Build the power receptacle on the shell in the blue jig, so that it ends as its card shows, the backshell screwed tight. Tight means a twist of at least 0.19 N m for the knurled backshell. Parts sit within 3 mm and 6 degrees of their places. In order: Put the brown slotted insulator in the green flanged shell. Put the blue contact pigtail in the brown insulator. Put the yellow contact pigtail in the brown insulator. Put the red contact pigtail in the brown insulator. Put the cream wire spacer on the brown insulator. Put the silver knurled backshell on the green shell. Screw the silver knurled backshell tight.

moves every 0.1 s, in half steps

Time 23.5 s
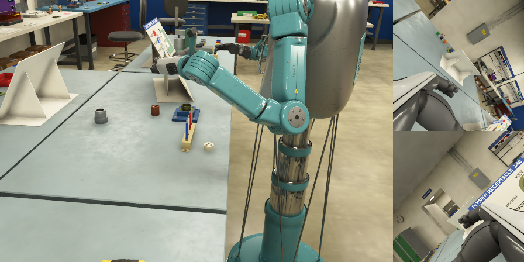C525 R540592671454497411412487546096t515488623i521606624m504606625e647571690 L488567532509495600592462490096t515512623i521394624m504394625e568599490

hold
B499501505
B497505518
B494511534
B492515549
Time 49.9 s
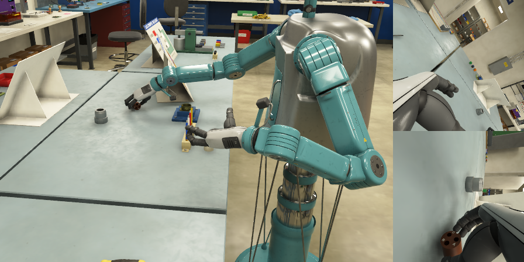C525 R436652654457571556420500440048t515516624i523578626m506578625e545604650 L515596475472495596589462525096t515512623i521394624m504394625e612621460

R500502500
hold
hold
Rt500505500i500495500m500495500
hold
Rt500505500i500495500m500495500
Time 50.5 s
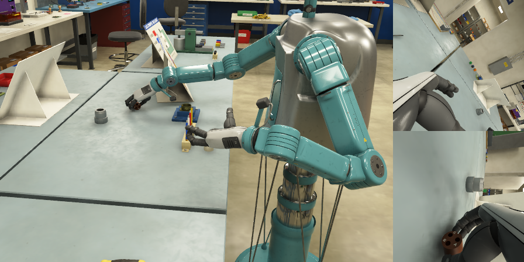C525 R436653654457571556420500440039t515519624i523574626m506574625e545605650 L515596475472495596589462525096t515512623i521394624m504394625e612621460

Rt500504500i500495500m500495500
Rt500504500i500495500m500495500
Rt500504500i500495500m500495500
Rt500499500i500499500m500495500
Rm500495500
Rt500506499i500496499m500499499
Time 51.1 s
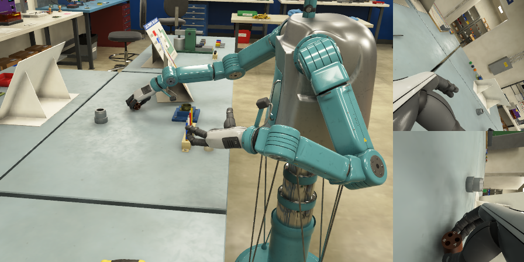C525 R436653654457571556420500440033t515520625i524569626m506567625e545604650 L515596475472495596589462525096t515512623i521394624m504394625e612621460

Rt501514497i500494498m500498498
Rt500512498i500495499m500499499
Rt501511498i499495499m500497499
Rt501511498i499494499m500496499
Ri499493499
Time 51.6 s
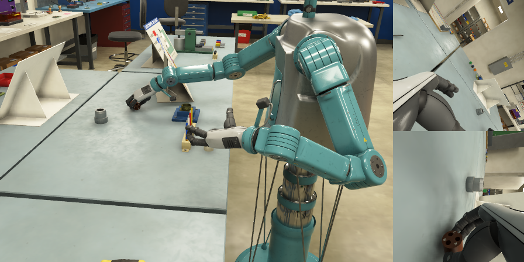C525 R436653654457571556420500440030t515523624i524569626m507568625e545604650 L515596475472495596589462525096t515512623i521394624m504394625e612621460

Rt501511498m500495499
hold
Rt502512497i499493498
hold
R500498500497502499500t502513497i499492498
R499496498495506498500m499495498
R496492497488512497500
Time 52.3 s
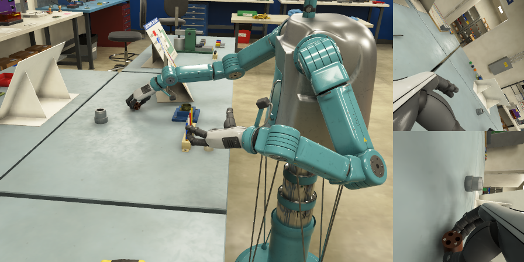C525 R436652654459573555419499442030t516523624i524569625m506568625e545604650 L515596475472495596589462525096t515512623i521394624m504394625e612621460

R496490495482518495500t501514497
R497486495477522493500m500495498
R497486495475524494500
R496482495473526495500
R495484494474526492500t501515497i498491498
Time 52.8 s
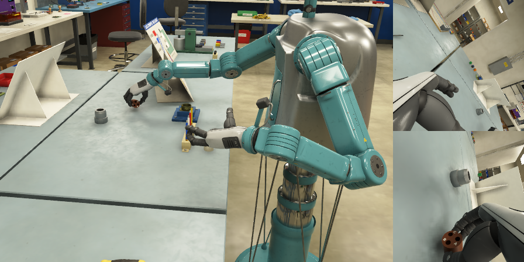C525 R436649652474585545408493461029t516523624i524569625m506567625e541602647 L515596475472495596589462525096t515512623i521394624m504394625e612621460

R497484495474526492500m500494498
R497484495475526494500
R498486496475526494500
R496484495475526494500
R496486495474526492500
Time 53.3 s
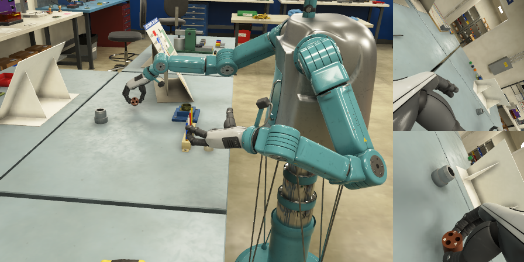C525 R435646650488595528401492485029t516523624i523569625m506567625e537598643 L515596475472495596589462525096t515512623i521394624m504394625e612621460

R496486497475526494500
R498486496475526494500
R498484496475526494500
R498486496473526495500
R498486496473524495500
